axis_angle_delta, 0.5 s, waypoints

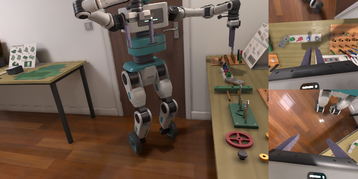R 388 -209 1076, 0 0 -100, 0 100 0, 128. L 402 480 934, -1 0 -100, -80 60 0, 17. Base. Camera 1389 -687 1264, -86 34 -39, 42 90 -13

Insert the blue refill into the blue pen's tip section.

right position: 0.0 0.0 0.0; rotation: -0.77 -0.64 -0.03 0.1
left position: -11.2 15.4 -1.5; rotation: 0.05 -0.11 -0.99 1.6
base: 0.0 0.0 0.0
